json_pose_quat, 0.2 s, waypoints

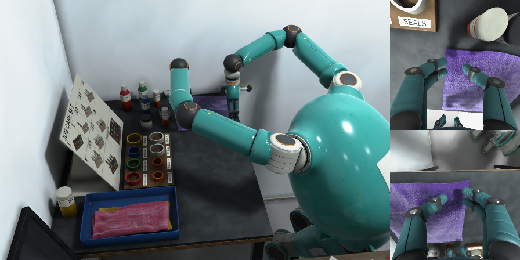R 485 -47 56, -2 2 -100, -73 68 3, 27, tips 0 -23 145, 12 21 146, -12 22 147. L 631 101 57, -2 1 -100, 73 -68 -2, 27, tips 0 23 146, 12 -22 146, -12 -22 146. Base. Camera -345 1166 1110, 51 -60 -61, -77 -63 -3
{"right": {"position": [0.485, -0.047, 0.056], "rotation": [0.006, 0.398, -0.917, -0.014], "gripper": 0.027, "thumb": [0.000, -0.023, 0.145], "index": [0.012, 0.021, 0.146], "middle": [-0.012, 0.022, 0.147]}, "left": {"position": [0.631, 0.101, 0.057], "rotation": [0.010, -0.917, -0.398, 0.007], "gripper": 0.027, "thumb": [0.000, 0.023, 0.146], "index": [0.012, -0.022, 0.146], "middle": [-0.012, -0.022, 0.146]}, "base": [0.000, 0.000, 0.000]}

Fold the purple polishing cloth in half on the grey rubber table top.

{"right": {"position": [0.484, -0.045, 0.044], "rotation": [0.005, 0.385, -0.923, -0.019], "middle": [-0.012, 0.022, 0.146]}, "left": {"position": [0.634, 0.101, 0.043], "rotation": [0.008, -0.923, -0.384, 0.006], "middle": [-0.012, -0.021, 0.146]}}
